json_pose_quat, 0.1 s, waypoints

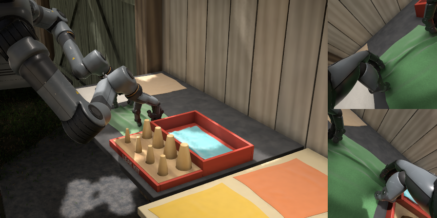R 496 -34 30, 1 1 -100, 97 25 1, 45, tips 17 16 123, 26 77 125, 6 77 124, -13 40 67. L 449 160 30, 0 2 -100, -96 -27 -1, 46, tips 17 -15 124, 26 -78 125, 6 -78 124, -13 -40 67. Base. Camera 113 -1460 722, 27 87 -40, 95 -30 0
{"right": {"position": [0.496, -0.034, 0.030], "rotation": [0.000, -0.612, -0.791, -0.006], "gripper": 0.045, "thumb": [0.017, 0.016, 0.123], "index": [0.026, 0.077, 0.125], "middle": [0.006, 0.077, 0.124], "ring": [-0.013, 0.040, 0.067]}, "left": {"position": [0.449, 0.160, 0.030], "rotation": [0.011, -0.796, 0.606, 0.006], "gripper": 0.046, "thumb": [0.017, -0.015, 0.124], "index": [0.026, -0.078, 0.125], "middle": [0.006, -0.078, 0.124], "ring": [-0.013, -0.040, 0.067]}, "base": [0.000, 0.000, 0.000]}

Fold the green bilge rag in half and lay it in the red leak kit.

{"right": {"rotation": [0.001, -0.612, -0.791, -0.003], "gripper": 0.037, "thumb": [0.017, 0.021, 0.123], "index": [0.026, 0.075, 0.125], "middle": [0.006, 0.075, 0.124], "ring": [-0.013, 0.040, 0.066]}, "left": {"rotation": [0.012, -0.796, 0.605, 0.005], "gripper": 0.036, "thumb": [0.017, -0.020, 0.124], "index": [0.026, -0.073, 0.125], "middle": [0.006, -0.073, 0.124]}}
